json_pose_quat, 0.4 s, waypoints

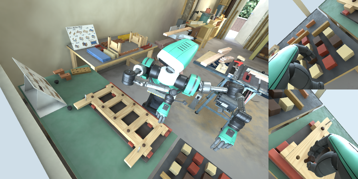R 434 92 107, 1 -2 -100, 100 -3 1, 13, tips 14 31 124, 24 58 125, 6 60 125, -10 43 56, -22 42 50. L 466 437 169, 1 1 -100, -96 28 -1, 67, tips 15 -6 124, 24 -88 125, 6 -88 125, -10 -40 66, -22 -39 60. Base. Camera 1078 53 849, -72 -24 -65, -44 89 16
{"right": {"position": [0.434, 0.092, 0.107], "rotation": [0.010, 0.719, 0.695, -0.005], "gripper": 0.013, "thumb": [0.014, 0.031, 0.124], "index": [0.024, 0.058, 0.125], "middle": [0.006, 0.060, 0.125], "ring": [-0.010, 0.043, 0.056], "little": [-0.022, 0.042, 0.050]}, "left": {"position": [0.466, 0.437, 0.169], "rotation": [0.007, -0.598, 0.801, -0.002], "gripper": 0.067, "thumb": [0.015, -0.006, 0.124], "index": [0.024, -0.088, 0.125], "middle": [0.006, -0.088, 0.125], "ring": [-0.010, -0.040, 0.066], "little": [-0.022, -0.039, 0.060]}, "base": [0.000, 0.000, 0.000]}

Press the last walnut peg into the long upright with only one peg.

{"right": {"position": [0.430, 0.102, 0.104], "rotation": [0.005, 0.717, 0.697, -0.004], "gripper": 0.000, "thumb": [0.015, 0.046, 0.120], "index": [0.022, 0.051, 0.122], "middle": [0.006, 0.053, 0.122], "ring": [-0.011, 0.043, 0.055], "little": [-0.021, 0.041, 0.051]}, "left": {"position": [0.466, 0.436, 0.170], "little": [-0.021, -0.039, 0.060]}}
